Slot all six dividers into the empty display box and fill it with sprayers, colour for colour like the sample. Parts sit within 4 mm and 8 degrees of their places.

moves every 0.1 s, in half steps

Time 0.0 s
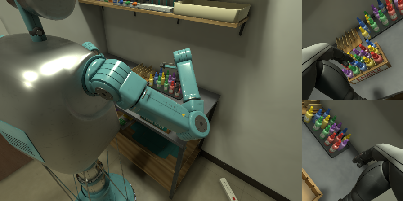C539 R538618428500600500541500591096t515488623i521606624m504606625e534606343 L439627464500600500459500409096t515512623i523394624m506394625e383631423

hold
hold
Li501500500
Li502500500m501500500
Li502500500m502500500
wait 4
R500496500 L497500502i501502501
R500478500 L482500509500498500500t500495501i501509501m500506500e481500514
R500456500 L462500521500494500500t500489501i500514501m500512500e460500527
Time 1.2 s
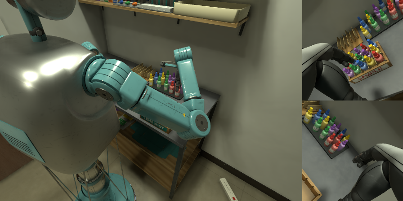C539 R538615428500600500541500591096t515488623i521606624m504606625e534605344 L436627465500600500460500409095t515509624i524401626m506397625e381631424

R498434501 L434500538500490500500t500488501i500512500m500512500e439498538
R498424501 L413500549500486500500t500487500i500510500m500512500e413492549
R500438500 L400500555500480500500t500488500i500511500m500512500e405490545
R500462500e515472509 L395500558500476500500t500488500i500511500m500512500e416492524
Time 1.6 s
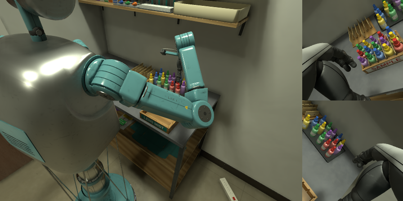C539 R538602429500600500541500591096t515488623i521606624m504606625e538600350 L418627475500600500471500404063t515493624i524416626m506413625e365630432

R500484500 L393500559500476500500t500488500i500511500m500512500
L393500559500476500500t500489500i500512500m500512500
L392500557498476501500t500490500i500512500m500512500
L397500557501478502500t500491500i500513500m500512500
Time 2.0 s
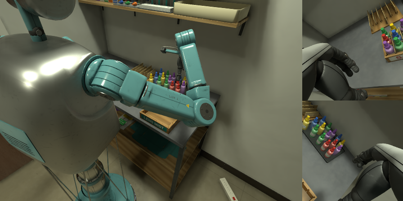C539 R538601429500600500541500591096t515488623i521606624m504606625e539597350 L395627488501600499488500401036t515480624i524431626m506428625e351629433

R500500500 L407500551501482502500t500490500i500506500m500511500
L423500543501486502500t500490500i500505500m500505500
L448500530t500499499i500503499
L470500516500496500500t501492497i499507498m500505498
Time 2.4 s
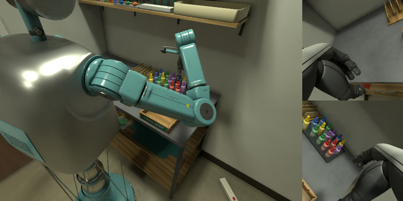C539 R538601428500600500541500591096t515488623i521606624m504606625e539597350 L381627495500600500496500400020t515472624i524438625m506436625e343627432

L485500507t500497500i500501500m500502500
Lt500494499i500502500m500503499
Lt500490498i499504499m500504499
Lt500503501i500499500m500499500
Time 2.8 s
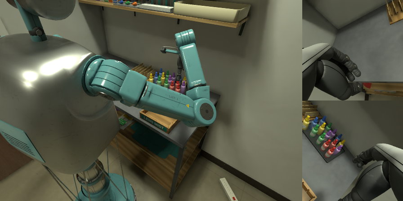C539 R538601428500600500541500591096t515488623i521606624m504606625e539597350 L380627496500600500496500400007t516463622i523442624m506441624e342627432

Lt499504502i500497501
R500502500 L502504499
R500512500e502508496 L500512500e500512500
R500524500e504518495 L500524500e503526501
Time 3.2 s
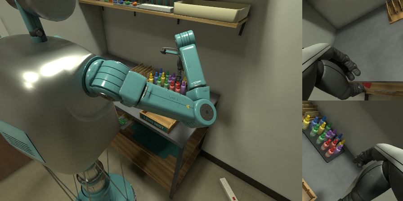C539 R538603428500600500541500591096t515488623i521606624m504606625e539598350 L379629496500600500496500400016t515469625i523438626m506438625e342628432

R500538500e507530496 L501536502e504538502
R501546502e506536494 L501546502e504546500
R501556502e504542491 L500554500e504550495
R500552500e505542492 L500552500e502550496
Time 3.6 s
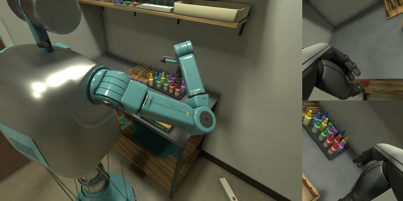C539 R538613429500600500541500591096t515488623i521606624m504606625e540605349 L380639496500600500496500400016t515469625i523438626m506438625e343637431

R500546500e505540497 L500546500e503548501
R500542500e506540499 L500544500e502546503
R501546502e505540497 L500546500e504546502
R500544500e504540500 L500544500e503546505
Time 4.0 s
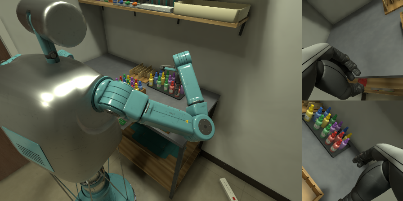C539 R538623429500600500541500591096t515488623i521606624m504606625e541614348 L380649496500600500496500400016t515469625i523438626m506438625e343647431

R500544500e506540499 L500546500e504546502
R500544500e506540499 L500544500e504546502
R500544500e506538499 L500544500e505546504
R500544500e506538499 L500544500e503546505
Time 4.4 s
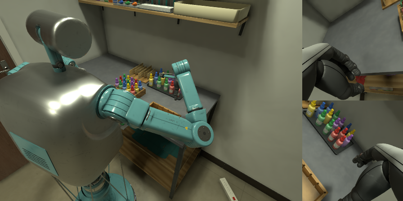C539 R538632429500600500541500591096t515488623i521606624m504606625e542622347 L380658496500600500496500400016t515469625i523438626m506438625e344658432

R500546500e506538499 L500544500498500501500e503546505
R500544500e505538497 L500542500e503546505
R500540500e508534497 L500540500e505546504
R499538498e508532497 L500540500e504546502
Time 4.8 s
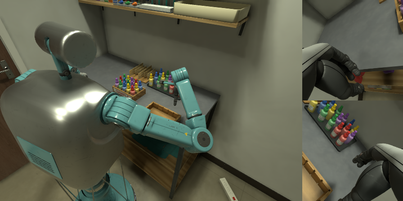C539 R538641429500600500541500591096t515488623i521606624m504606625e544630347 L380667496500600499496499400016t515469625i523438626m506438625e344667432

R499534498e510530496 L500536500e503544505
R500526500e511524498 L500524500502500499500e506540513
R500512500e508508497 L500512500e505524511
L500504500e502508503
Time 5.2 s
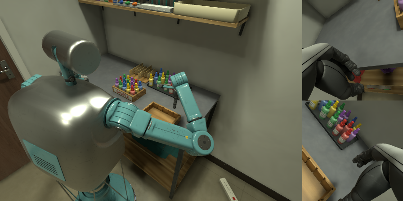C539 R538645429500600500541500591096t515488623i521606624m504606625e546635346 L380671496500600500496500400016t515469625i523438626m506438625e345675434

hold
hold
L500502500
hold
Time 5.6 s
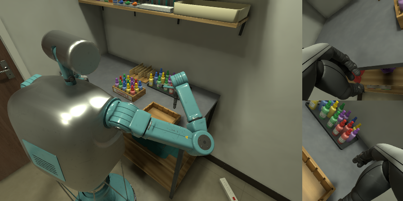C539 R538645429500600500541500591096t515488623i521606624m504606625e546634346 L380671496500600500496500400016t515469625i523438626m506438625e345675434

hold
L505500504499506503500
R500500500 L516498511500518507500
L526494519500532512500e489480532
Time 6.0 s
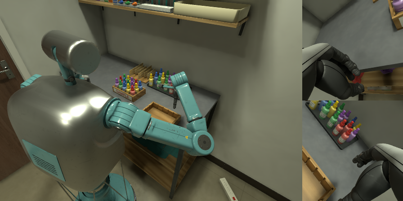C539 R538645429500600500541500591096t515488623i521606624m504606625e546634346 L382671497497600500488499401016t515469625i523438626m506438625e345674436

L536492527502548518500e480468548
L540490534500562523500e476456560
L537490541498572527500e471442567
L526490542496576531500e464428572
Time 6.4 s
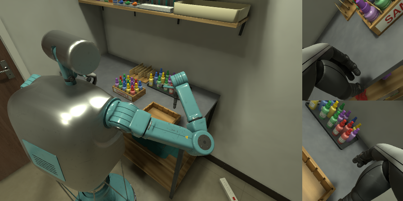C539 R538645429500600500541500591096t515488623i521606624m504606625e546634346 L389669505479598504446492416016t515469625i523438626m506438625e340665448

L510490546492578533500e456414570
L486488549489576532500e450400564
L460482553486568527500e443390549
L432476554484558519500e438386533
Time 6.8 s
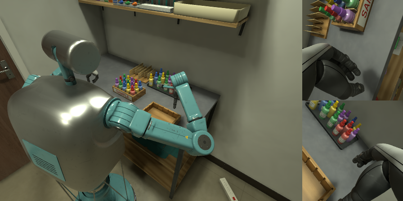C539 R538645429500600500541500591096t515488623i521606624m504606625e546634346 L383665516462592512416471455016t515469625i523438626m506437625e330645461

L409466554486546511500e435384517
L389456552488532500500e432390497
L377444548492520491500e432398478
L368438542498510482500e437412466
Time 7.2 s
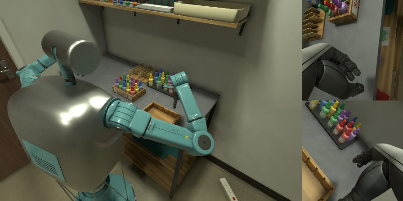C539 R538645429500600500541500591096t515488623i521606624m504606625e546634346 L359655526466593513408469476016t515469625i523438626m506437625e317622461

L367438536506502475500e441430454
L371440528512496474500e448444450
L380444518515492474500e455458450
L393452510517490478500e462470453
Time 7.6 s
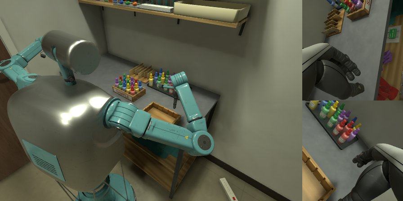C539 R538645428500600500541500591096t515488623i521606624m504606625e546634346 L333643531483596520405489471016t515469625i523438626m506437625e306610452

L414462506516490481500
L437474504513492487500
L463486502507494493500
L486494500503498498500
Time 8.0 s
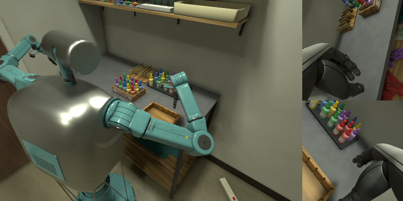C539 R538645429500600500541500591096t515488623i521606624m504606625e546634346 L322638532490596527406500466016t515469625i523438626m506437625e301607445

hold
hold
hold
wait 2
B500501498
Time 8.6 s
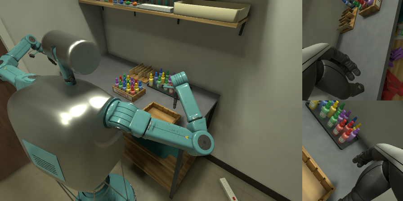C539 R538645428500600500541500591096t515488623i521606624m504606625e546634346 L322638532490596528406500466016t515469625i523438626m506437625e301607445

B501504491
B502509481
B504514471
B505518462
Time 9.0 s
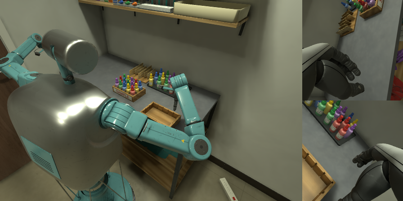C539 R538645423500600500547500588096t515488623i521606624m504606625e542634342 L330638541492596528404500472016t515469625i523438626m506437625e303607453

B506522454
B507526447
B508529440
B509531433
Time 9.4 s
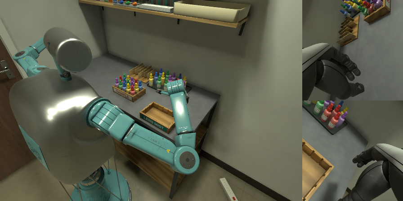C539 R537645409500600500561500579096t515488623i521606624m504606625e528634329 L352638561497596529401500489016t515469625i523438626m506437625e310607477

B510533428
B510535425
R500500500500500500500 B510536423
B511537422
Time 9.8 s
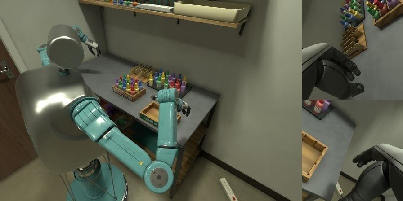C539 R532645390500600500578500562096t515488623i521606624m504606625e505634314 L388638581504596529401500513016t515469625i523438626m506437625e327607509

B511537421
B511536422
B511535425
B510533430
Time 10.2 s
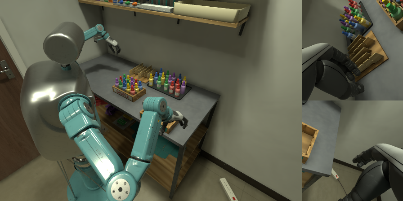C539 R523645373500600500591500542096t515488623i521606624m504606625e478634306 L427638592510596528407500536016t515469625i523438626m506437625e352607537

B509531434
B508528440
B507525447
B506522455
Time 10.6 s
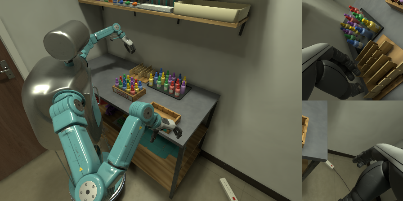C539 R513645362500600500597500526096t515488623i521606624m504606625e456634304 L458638595515596525414500552016t515469625i523438626m506437625e375607555

B504518463
B503513472
B502508481
B501504491
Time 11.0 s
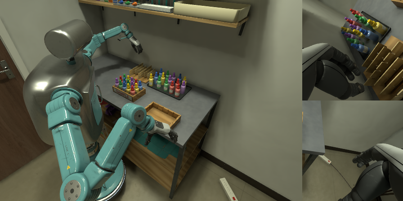C539 R509645357500600500598500518096t515488623i521606624m504606625e445634304 L472638594517596524419500558016t515469625i523438626m506437625e388607561

hold
hold
hold
hold
hold
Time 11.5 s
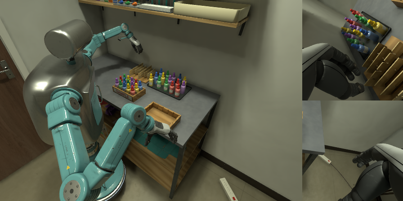C539 R509645357500600500598500518096t515488623i521606624m504606625e445634304 L472638594517596524419500558016t515469625i523438626m506437625e388607562

L507518496t500498500i500501500
L514538489m500502501
L525564480500498500500
L534582474
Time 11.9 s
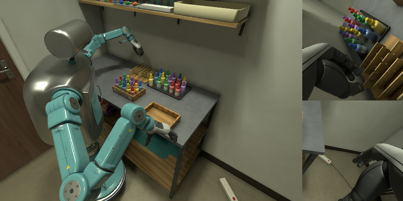C539 R509645357500600500598500518096t515488623i521606624m504606625e445634304 L475646592517596524418500558014t515467625i523439626m506439626e388608562

L540594470500498500500
L544594468500498500500
L542578469
L536558471499498498500
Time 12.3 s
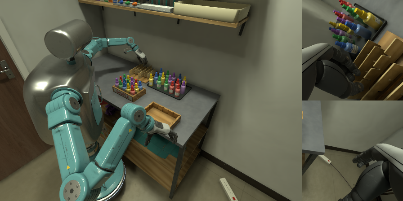C539 R509645357500600500598500518096t515488623i521606624m504606625e445634304 L484664586516596525417499556013t515467625i523439626m506439626e393612562

L525538480
L513524490
L505512497
L500504500
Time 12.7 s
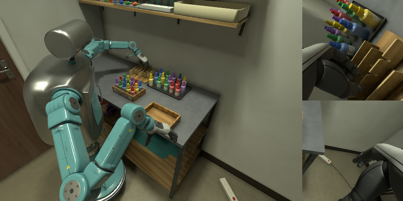C539 R509645357500600500598500518096t515488623i521606624m504606625e445634304 L487670583517596524417500556013t515467625i523439626m506439626e395614562

hold
hold
hold
L502520503t500496500i500504500m500504500
L503540505t500494500i500506500m500506500
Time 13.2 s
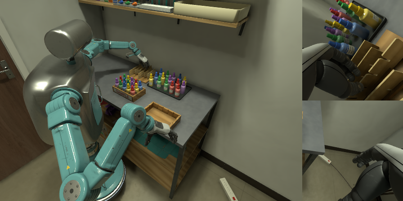C539 R508645357500600500598500518096t515488623i521606624m504606625e445634304 L487672583517596524417500556012t515466625i523440626m506440626e396614561

L502536503t500494500i500506500m500506500
L500518500t500494499i500506499m500506499
Lt500497499i500503499m500501499
L500502500t501494498i500503499m500503498
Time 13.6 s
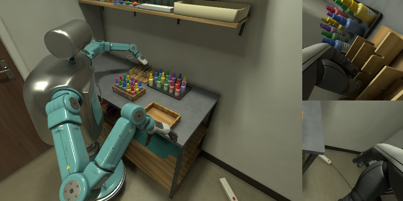C539 R508645357500600500598500518096t515488623i521606624m504606625e445634304 L487676583517596524417500556000t515461625i524446626m506446626e397616561

Lt501489496i499504498m500505497
Lt502486495i499506498m500506497
Lt502487495
hold
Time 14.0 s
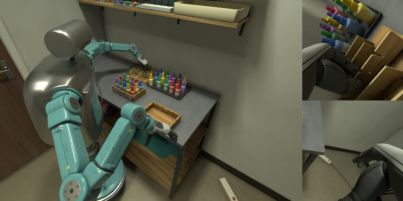C539 R509645357500600500598500518096t515488623i521606624m504606625e445634304 L488677583517596524417500556000t515460624i524446625m507446625e397616561

hold
L500496500
L500476500
L500450500
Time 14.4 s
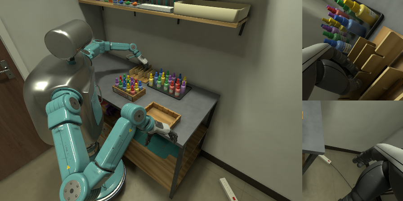C539 R509645357500600500598500518096t515488623i521606624m504606625e445634304 L487673583516596524417500556000t515459624i524446625m507446625e397616561

L500414500
L501388494500502500500
L503382479501504502500
L509396454501510502500
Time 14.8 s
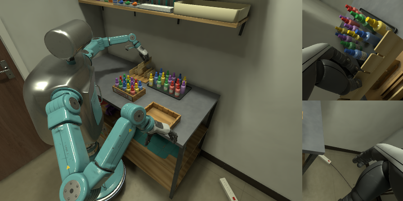C539 R508645357500600500598500518096t515488623i521606624m504606625e445634304 L488651580517596524418499558000t515459624i524446626m507446625e395611562

L517430421500518500500t501489496i498507497
L522466395499526498500
L526490378499534498500e521498499
L526498371497540499500
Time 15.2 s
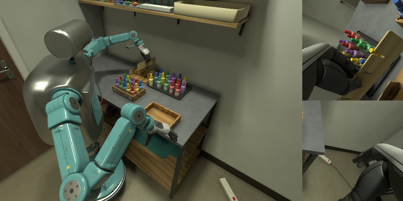C539 R508645357500600500598500518096t515488623i521606624m504606625e445634304 L493644558522595520432500573000t515460624i524447625m507446625e398610562

L526500371497544499500
L524502372498546501500
L527502373497550499500
L527500373497552499500e573512481
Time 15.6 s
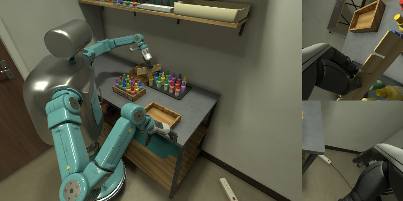C539 R508645357500600500598500518096t515488623i521606624m504606625e445634304 L499644530528596510461501592000t515460624i524447625m507446625e409613560

L527500373497552499500e579510475
L527498373497554499500e585512466
L527500373497554499500e593514456
L527500373497554499500e596510445
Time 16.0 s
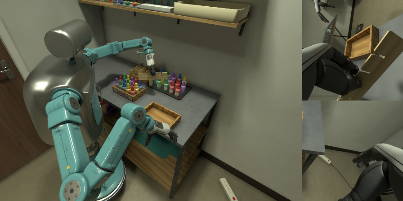C539 R508645357500600500598500518096t515488623i521606624m504606625e445634304 L505644503530595498499503600000t515460624i524447625m507446625e427615553

L527502373500552500500e596506435
L527498373500550500500
L528500374497548499500
L530500373497546499500
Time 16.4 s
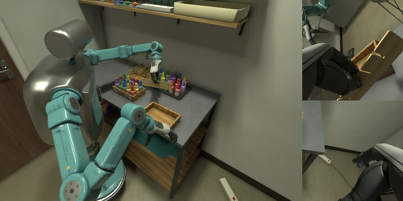C539 R509645357500600500598500518096t515488623i521606624m504606625e445634304 L511644476527595486535504594000t515460624i524447625m507446625e447617537

L529500372500542500500
L527502373500538500500e572480385
L525516381500532500500
L522532395499526498500
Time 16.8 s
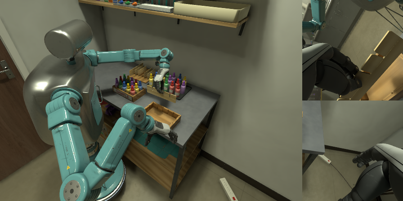C539 R509645357500600500598500518096t515488623i521606624m504606625e445634304 L517647450522596480559504581000t515460624i524447625m507446625e463614514

L516560427499516498500
L509578457499508498500
L504566483
L501540494
